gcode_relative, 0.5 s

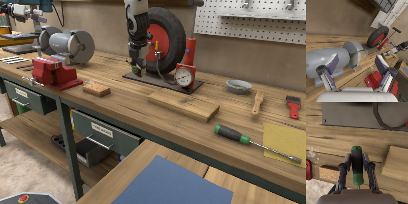R 601 -288 950, 29 20 -94, 15 -98 -16, 32. L 588 333 1128, 72 -66 -20, -56 -73 39, 96. Camera -67 -768 1201, 77 46 -44, 53 -85 4

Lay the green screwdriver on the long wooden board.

T1 G91 G1 X1.2 Y-51.2 Z-0.3 A-7.7 B2.2 C-19.2 S0.2
